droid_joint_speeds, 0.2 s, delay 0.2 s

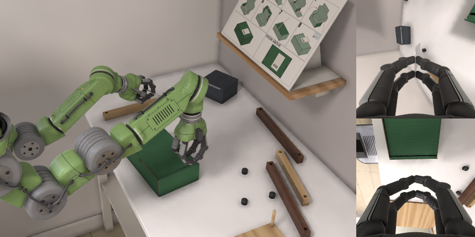R joints -4 35 61 16 59 -147 63, 635 -157 167, -2 0 -100, 100 0 -2, 0, tips 18 -7 142, 18 3 142, -18 4 142, -18 -5 142. L joints -4 5 39 82 7 -87 43, 706 230 172, 79 24 -57, -55 -16 -82, 0, tips 19 5 145, 18 -7 146, -18 -6 146, -18 5 145. Torso joints 694. Base. Camera 25 -1073 1125, 43 68 -59, 85 -53 0

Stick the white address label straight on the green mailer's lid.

[-0.01, 0.06, -0.07, -0.01, -0.03, 0.05, -0.02, 1.00, 0.000, -0.066, 0.036, 0.000, 0.091, 0.056, 0.000, 0.096, 0.056, 0.000, -0.096, 0.056, -0.35, -0.18, 0.13, 0.15, -0.01, -0.21, 0.15, 1.00, 0.000, 0.000, 0.000, 0.000, 0.000, 0.000, 0.000, 0.000, 0.000, 0.000, 0.000, 0.000, 0.000, 0.000, 0.000, 0.00]
